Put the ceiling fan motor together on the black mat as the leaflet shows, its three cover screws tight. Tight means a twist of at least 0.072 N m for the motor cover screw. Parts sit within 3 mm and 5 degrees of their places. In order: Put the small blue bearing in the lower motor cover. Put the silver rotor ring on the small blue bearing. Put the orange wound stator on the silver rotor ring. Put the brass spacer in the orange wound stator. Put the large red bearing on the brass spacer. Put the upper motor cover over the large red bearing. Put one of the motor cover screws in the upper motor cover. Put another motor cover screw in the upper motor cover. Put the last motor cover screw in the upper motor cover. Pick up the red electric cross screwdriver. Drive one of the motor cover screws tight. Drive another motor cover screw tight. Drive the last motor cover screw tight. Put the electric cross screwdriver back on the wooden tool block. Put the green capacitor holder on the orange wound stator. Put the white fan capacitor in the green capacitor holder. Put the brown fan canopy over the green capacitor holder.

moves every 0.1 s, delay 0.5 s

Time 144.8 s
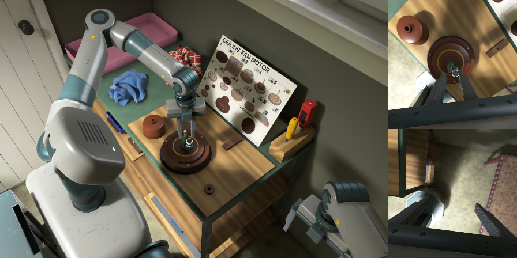C550 R574712325500600500562500422128e567622243 L491732437500600500600500507039e423650483

L459515539500539501500e444525495
L463521542501539500500e448527493
L469527542501539500500e456527493
L473531540501538500500e465523492
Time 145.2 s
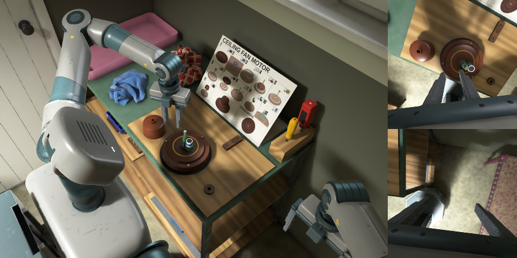C550 R574712325500600500562500422128e567622243 L478725445501600500593500463038e405651483

L479534534501538501500
L484535528501536501500
L489532519501528500500
L493527511501519500500
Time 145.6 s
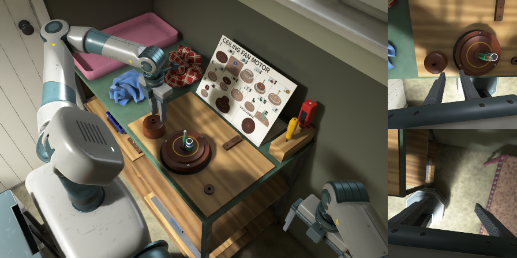C550 R573711325500600500562500422128e567622243 L465730458501600500568499426038e385659482

L496517505501510500500
L498508501
hold
hold
